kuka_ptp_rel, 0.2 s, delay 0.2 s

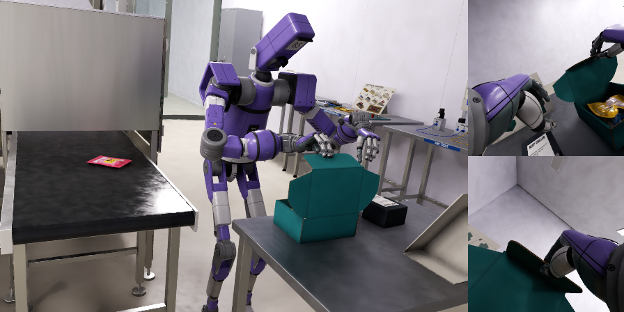R joints 80 26 -80 113 -42 -80 83, 585 -1 276, 90 0 -43, 43 6 90, 0, tips 15 40 124, 17 52 124, 5 52 125, -12 51 122. L joints 27 48 9 129 54 -57 20, 496 244 234, 38 -32 -87, -89 14 -44, 39, tips 15 -20 124, 24 -74 125, 6 -74 125, -10 -40 66. Torso joints 434. Base. Camera 1661 -908 612, -86 44 -26, 43 90 9

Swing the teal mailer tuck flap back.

R: PTP_REL {A1 -2.16, A2 -1.05, A3 0.15, A4 -0.93, A5 -1.64, A6 -1.57, A7 1.71}
R: GRIP(0.5)
R: SET_thumb({thumb_x -3.3, thumb_y -22.1, thumb_z 10.1})
R: SET_index({index_x -2.6, index_y 13.2, index_z 5.8})
R: SET_middle({middle_x -0.1, middle_y 6.3, middle_z 3.0})
R: SET_ring({ring_x -1.0, ring_y 4.2, ring_z 1.6})
L: PTP_REL {A1 0.06, A2 -0.02, A3 -0.06, A4 0.03, A5 -0.06, A6 -0.04, A7 0.05}
L: GRIP(30.6)
L: SET_thumb({thumb_x -0.1, thumb_y -4.3, thumb_z -0.6})
L: SET_index({index_x 0.0, index_y 2.6, index_z -0.5})
L: SET_middle({middle_x 0.5, middle_y 2.7, middle_z -0.6})
